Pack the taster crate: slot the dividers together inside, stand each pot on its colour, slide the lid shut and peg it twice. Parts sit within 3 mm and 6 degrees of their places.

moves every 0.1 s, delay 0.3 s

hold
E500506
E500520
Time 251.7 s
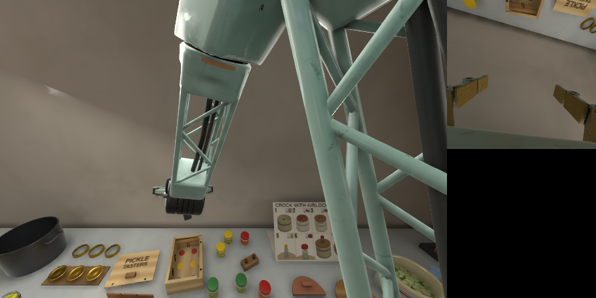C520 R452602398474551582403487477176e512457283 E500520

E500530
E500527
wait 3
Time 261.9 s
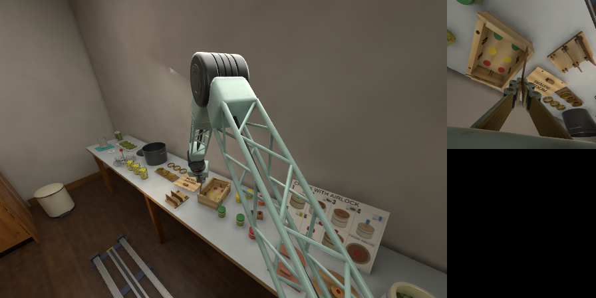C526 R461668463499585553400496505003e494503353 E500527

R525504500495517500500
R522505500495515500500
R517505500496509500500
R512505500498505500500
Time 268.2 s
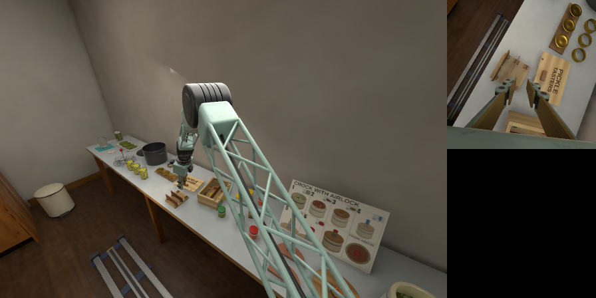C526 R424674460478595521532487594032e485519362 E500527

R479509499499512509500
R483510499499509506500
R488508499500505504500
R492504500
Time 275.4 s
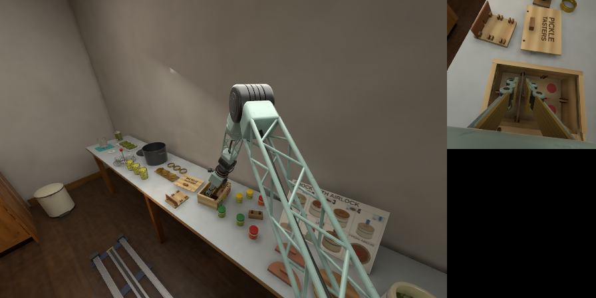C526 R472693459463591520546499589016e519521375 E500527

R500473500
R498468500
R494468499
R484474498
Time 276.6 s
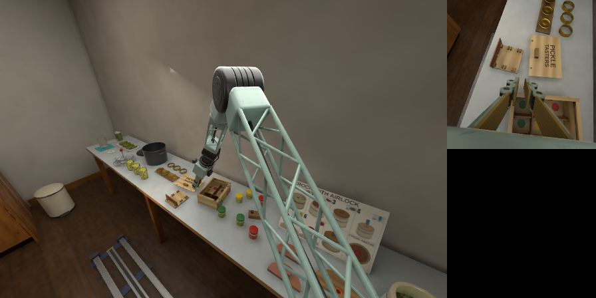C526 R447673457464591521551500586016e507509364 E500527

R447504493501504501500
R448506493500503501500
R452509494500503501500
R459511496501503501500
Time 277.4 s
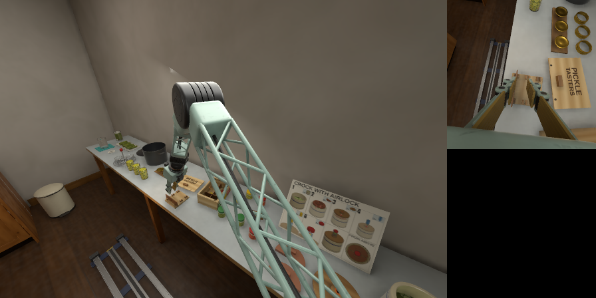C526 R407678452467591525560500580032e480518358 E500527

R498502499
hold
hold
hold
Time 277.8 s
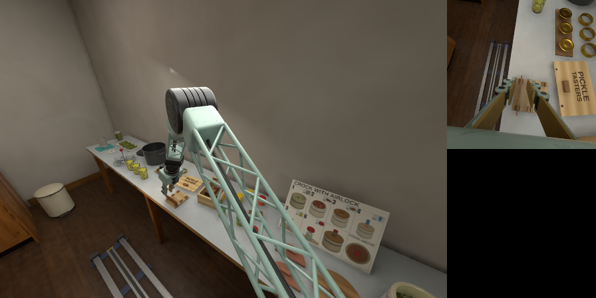C526 R401680451467591525560500580032e475522358 E500527

hold
R500506500
R500514500
R500522500500501500500
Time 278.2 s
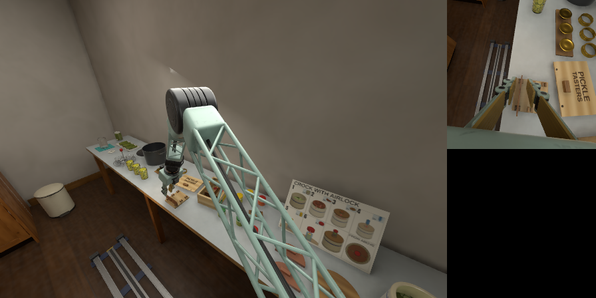C526 R401680451467591525560500580032e475522358 E500527

R500524500
R500520500
R500514500500500501500
R500506500
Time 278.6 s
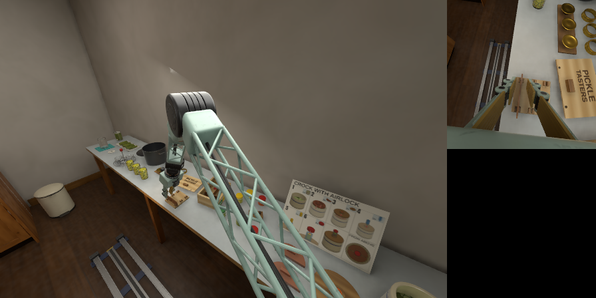C526 R401687451467591525561500579032e474525359 E500527

hold
hold
R500500500500500500468
hold
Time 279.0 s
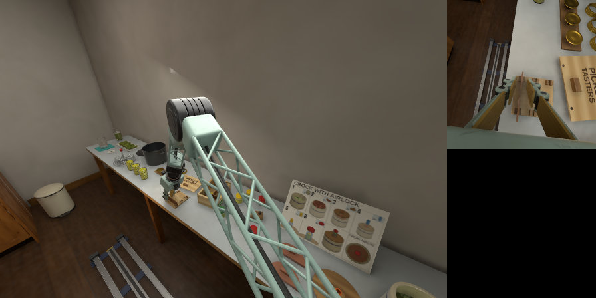C526 R401692451466591525561500579032e473529361 E500527

hold
hold
hold
hold
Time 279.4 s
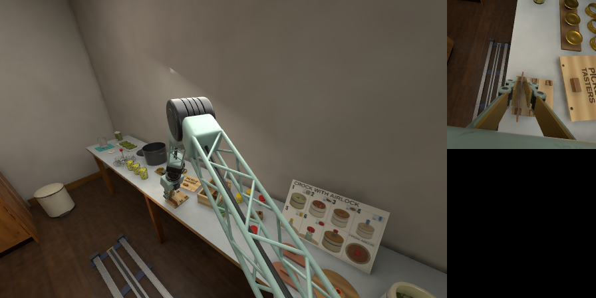C526 R401692451466591526561500579013e473529361 E500527

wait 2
R500494500
R500486500
R501476500
R504470501
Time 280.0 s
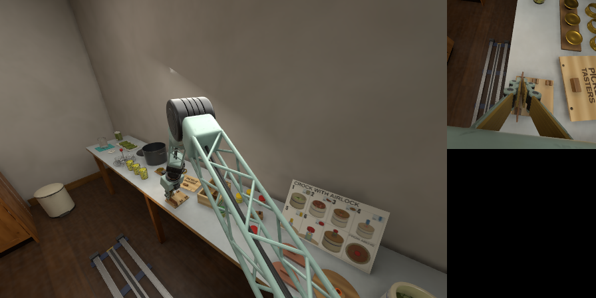C526 R401692451466591525561500579003e473529361 E500527

R514466505499499499500
R527465508499498499500
R539472512499496500500
R547479515499496500500
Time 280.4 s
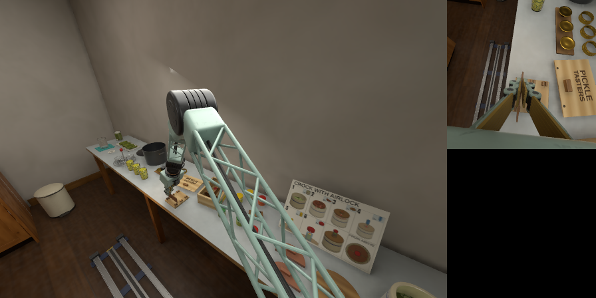C526 R402681451466590526561500579003e475523359 E500527

R551487517499497500500
R553491516499497500500
R554495516500497500500
R554496516500497499500
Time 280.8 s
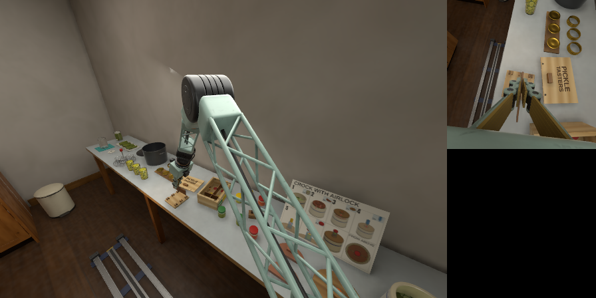C526 R419670456465591524557500582003e486514358 E500527

R553498516500497499500
R553499516500497499500
R554501516500497499500
R553502516500497499500
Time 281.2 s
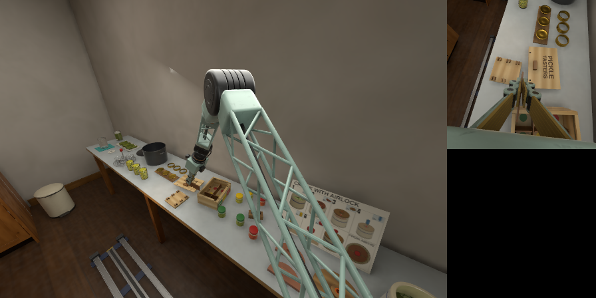C526 R441668463464590522553500585003e501511363 E500527

R550503516500497499500
R547504514500497499500
R539505512500498499500
R531505510
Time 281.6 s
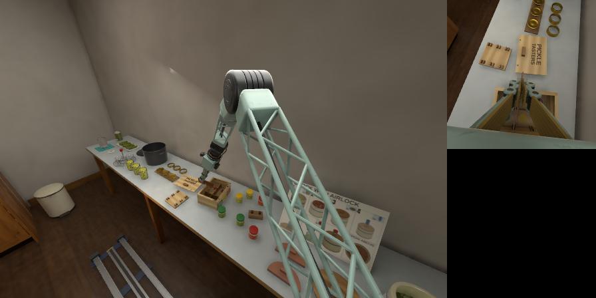C526 R463668469463590521549500587003e514511367 E500527

R520505506500499499500
R512504503
R505502501
hold
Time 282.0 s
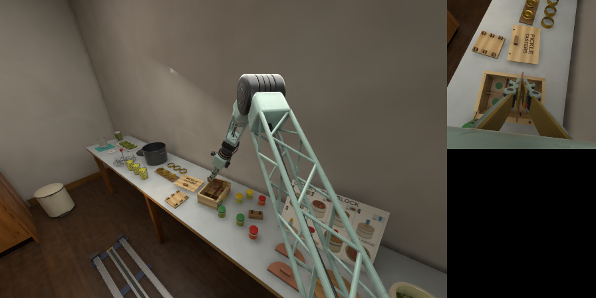C526 R478670474462591519547500588003e525513372 E500527

R500500500
hold
hold
hold
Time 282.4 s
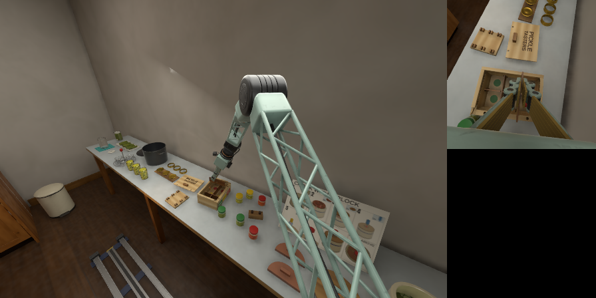C526 R480671474463591519546500589003e527514372 E500527

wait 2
R500505500501501501500
R500512501
R500521500
R500527500
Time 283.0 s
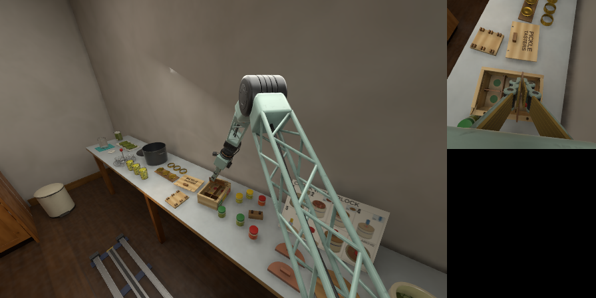C526 R480671474463591519546500589003e526514372 E500527

R500530500
R500530501
R500527501
R501523500
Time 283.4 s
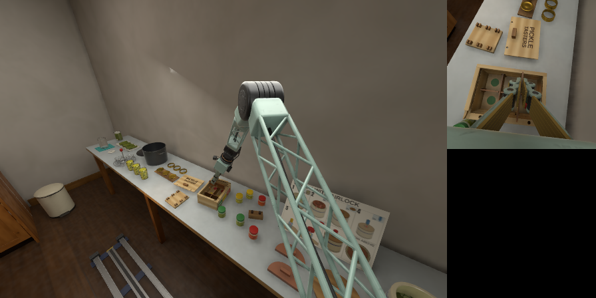C526 R480680475462590520547500588003e526519375 E500527

R501517500
R500510499
R500505499
R500502500
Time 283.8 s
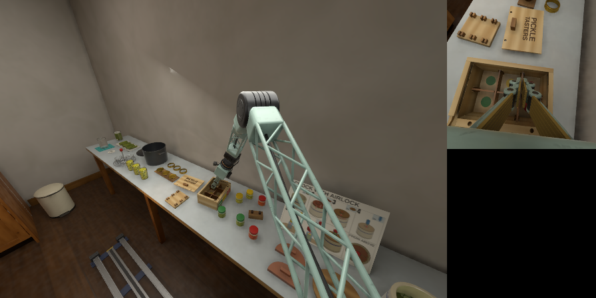C526 R480691475462590520547500588003e526526380 E500527

hold
hold
hold
R500500500500500500510
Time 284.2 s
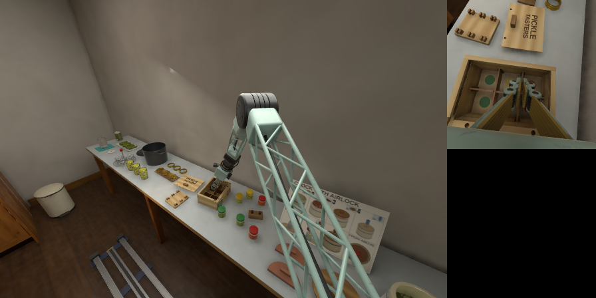C526 R480693475462590520547500588003e525528381 E500527

hold
hold
hold
R500499500
R500494500
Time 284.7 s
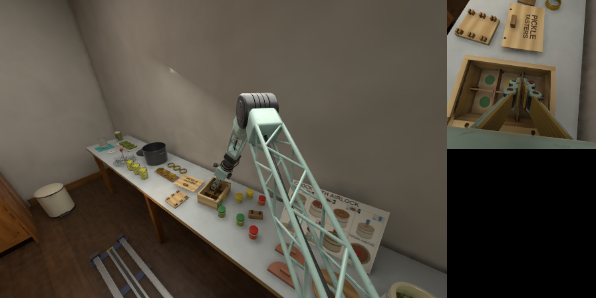C526 R480693475462590520547500588009e525528381 E500527

R500487499
R501476496499501499500
R503469490498503498500
R506469477496506495500
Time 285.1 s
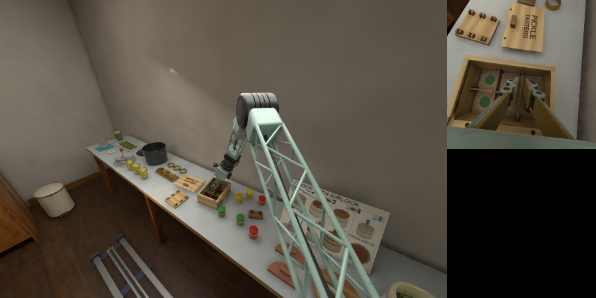C526 R480692474462590520547500588016e525527380 E500527

R509477463493509492540
R511485454491510489540
R513490449490511488540
R514494446490512488540
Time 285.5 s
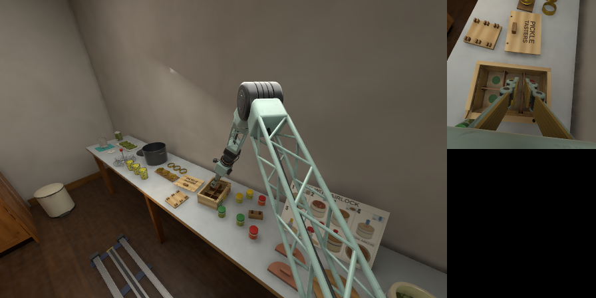C526 R482681470465592520551500586016e525517374 E500527

R514497445489512488540
R514499447489511488533
R513501451489511488500
R511504458491509490500
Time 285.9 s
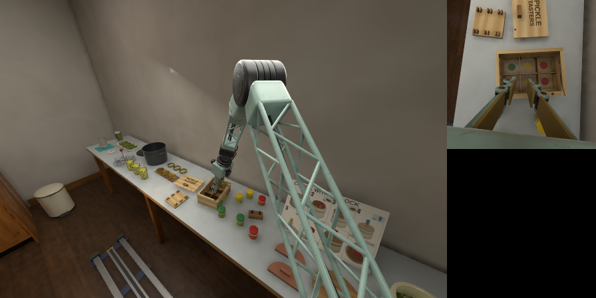C526 R487676450481597514564502577039e520504363 E500527

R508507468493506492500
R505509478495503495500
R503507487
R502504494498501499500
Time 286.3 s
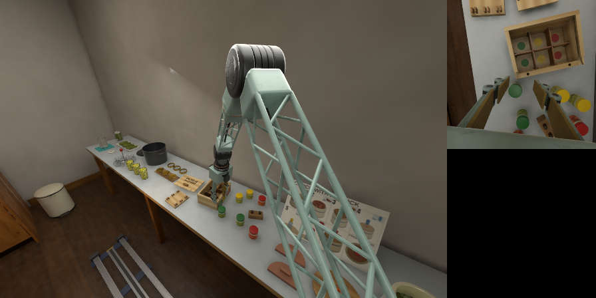C526 R492676430496600505575500566072e516498357 E500527

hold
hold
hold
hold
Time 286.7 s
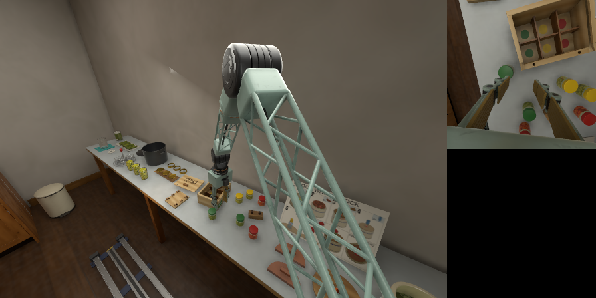C526 R493678424500600501577500563072e514498357 E500527

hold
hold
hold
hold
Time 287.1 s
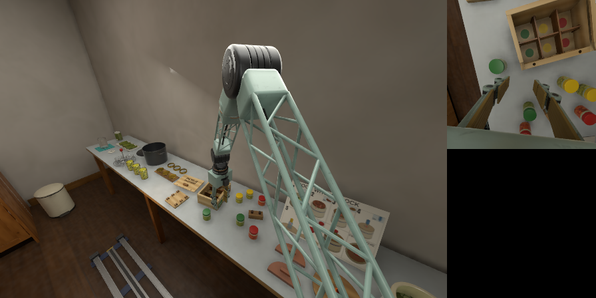C526 R493678424500600500578500563072e514499357 E500527

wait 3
R497497499500501500500
R492494498500502500500
R480492496500506500500
R469494495500510500500
R462498493499512500500
R462501492499512500500
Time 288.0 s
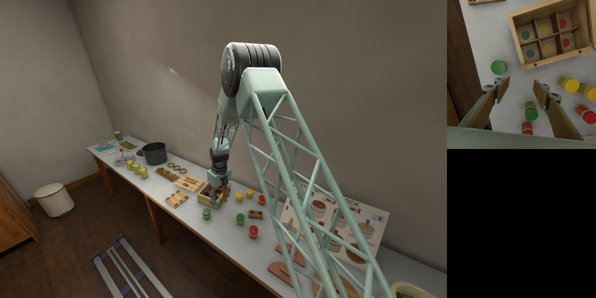C526 R491677423500600500579500561072e513498356 E500527

R468504494500511500500
R474506495500509501500
R484507497500505501500
R491505499
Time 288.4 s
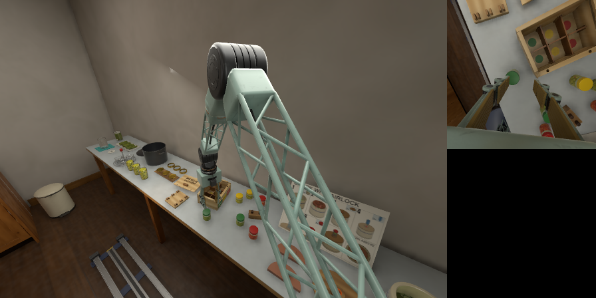C526 R476676420501600500588500547072e504498353 E500527

R496502499
hold
hold
hold
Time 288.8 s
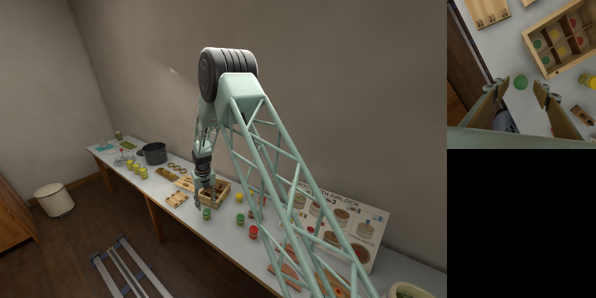C526 R470678419501600500591499541072e499501353 E500527

hold
R500505500
R500511500
R500518501
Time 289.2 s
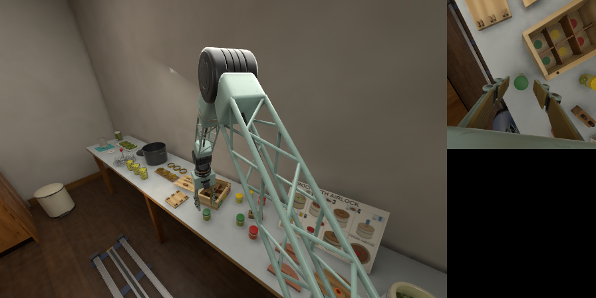C526 R470679419500600500591500541072e499501353 E500527

R500520500
R500517500
R500510500
R500504500
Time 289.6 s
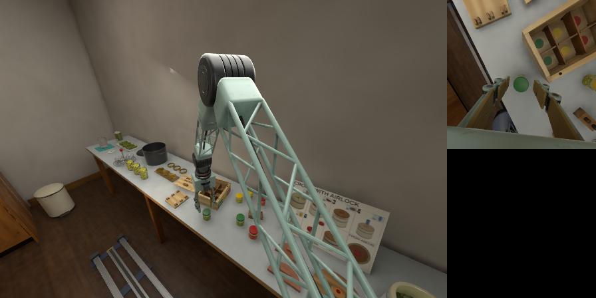C526 R470684419500600499591500541072e498503355 E500527

hold
hold
R500500500500500500467
hold
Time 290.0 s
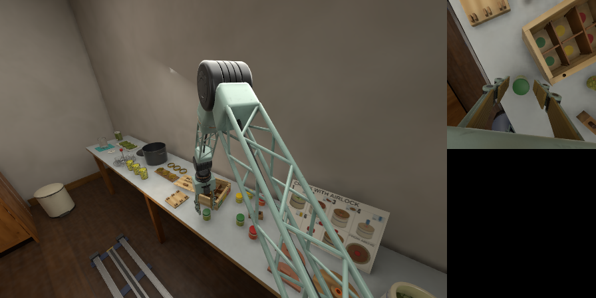C526 R470688419500600500591500541072e497506358 E500527

hold
hold
hold
hold
hold
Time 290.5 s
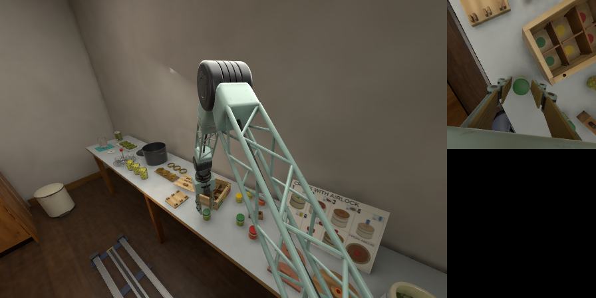C526 R470688419500600500591500541050e497506358 E500527

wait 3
R500495500
R500487500
R501474501500501500500
R502464504500502500500
R504457512500502500500
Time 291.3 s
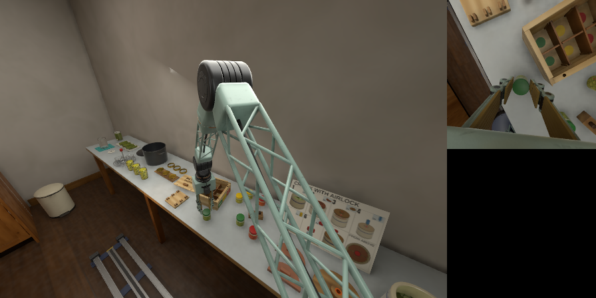C526 R470687419500600500591500541048e497506357 E500527

R507457521499502500500
R512463533499503500500
R515472540500503500500
R516483543501503500500
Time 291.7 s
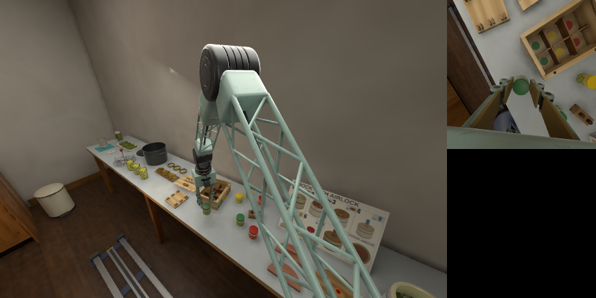C526 R471674421500600501592500539048e501498352 E500527

R515492541501503500500
R513500535
R510504527502501499500
R506507516502501499500
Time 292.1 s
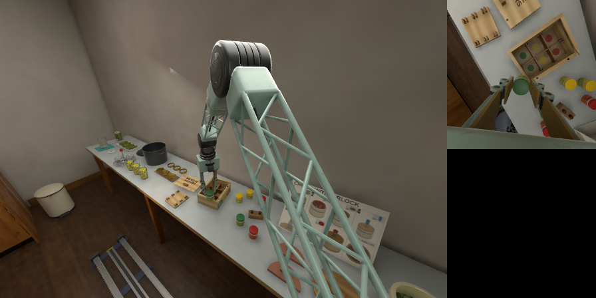C526 R476661436499600499593501536048e507498354 E500527

R503508507
R501505502
hold
hold
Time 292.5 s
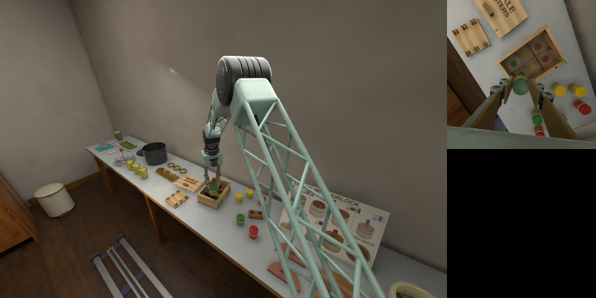C526 R481662448500600499594500533048e510504361 E500527

hold
hold
hold
hold
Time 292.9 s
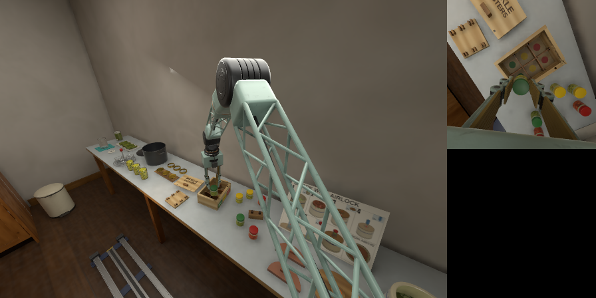C526 R481664448500600500594500533048e509505361 E500527

R500505500
R500513500
R499525500
R499532500
R500533500
R500528500
R500522500
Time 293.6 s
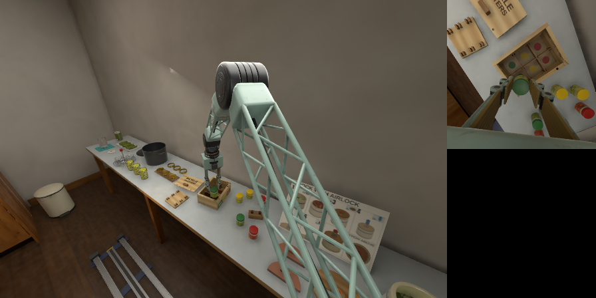C526 R481669448500600500594500533048e509508363 E500527

R500517500
R500513499
R500509500
R500505500
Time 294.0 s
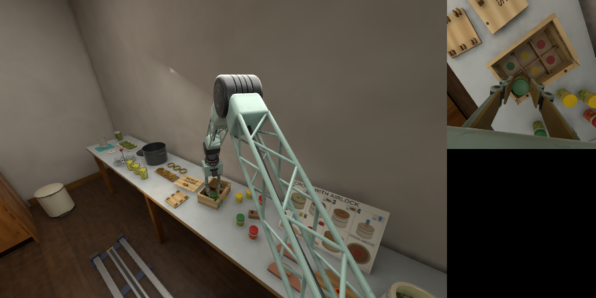C526 R481681448500600500594500533048e507515368 E500527

hold
hold
R500500499500500500510
R500500499500500500503
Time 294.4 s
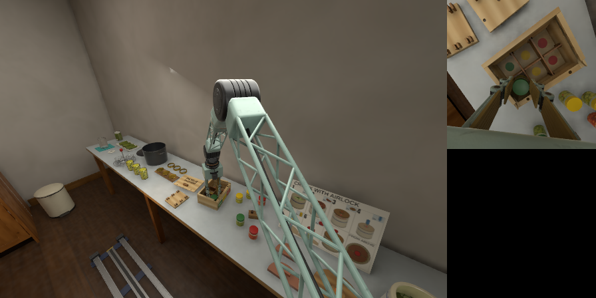C526 R481686448500600500594500533048e506517369 E500527

R500497500
R500491500
R501481500
R502472498
